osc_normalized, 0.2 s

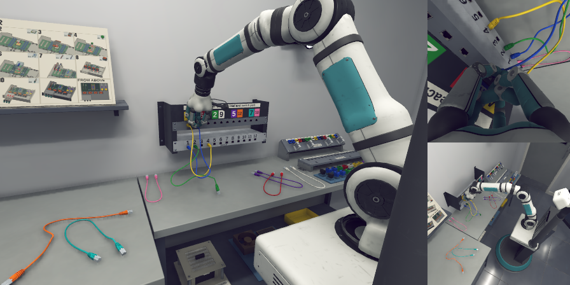R 728 124 1122, 43 -2 -90, 3 100 -1, 3, tips 0 -5 143, -14 5 115, 7 4 137, -6 13 145, 20 7 90. Base. Camera -142 447 1308, 87 -40 -27, -41 -91 2

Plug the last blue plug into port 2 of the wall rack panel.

[0.000, 0.000, 0.000, 0.000, 0.000, 0.000, 1.00, 0.000, 0.000, 0.000, 0.000, 0.000, 0.000, 0.000, 0.000, 0.000, 0.001, -0.006, 0.004, 0.000, 0.000, 0.000, 0.000, 0.000, 0.000]
